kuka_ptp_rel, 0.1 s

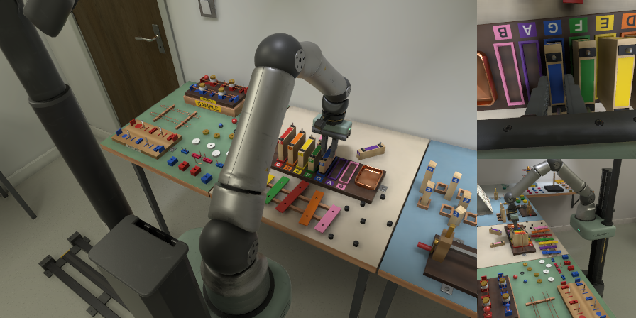R joints -7 42 -10 91 8 55 -5, 581 4 78, -14 0 -99, 1 100 0, 19. Torso joints 509. Base. Camera -235 -284 810, 59 48 -65, 55 -83 -12

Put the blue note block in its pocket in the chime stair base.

PTP_REL {A1 0.03, A2 0.17, A3 0.03, A4 0.07, A5 0.03, A6 -0.25, A7 -0.03}
GRIP(11.1)
